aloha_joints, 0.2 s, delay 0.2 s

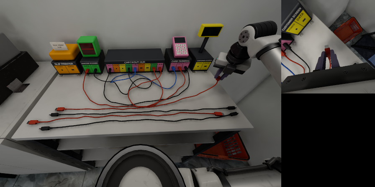R joints 92 100 -73 94 92 -92 34, 660 -393 86, 25 -15 -96, -51 -86 0, 16. Torso joints 624. Base. Head 0 49. Camera 248 0 428, 66 0 -75, 0 -100 0
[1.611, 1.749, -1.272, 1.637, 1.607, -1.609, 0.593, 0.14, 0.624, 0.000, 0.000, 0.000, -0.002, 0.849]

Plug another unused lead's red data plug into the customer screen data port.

[1.479, 1.723, -1.291, 1.431, 1.623, -1.574, 0.212, 0.00, 0.624, 0.000, 0.000, 0.000, -0.002, 0.846]
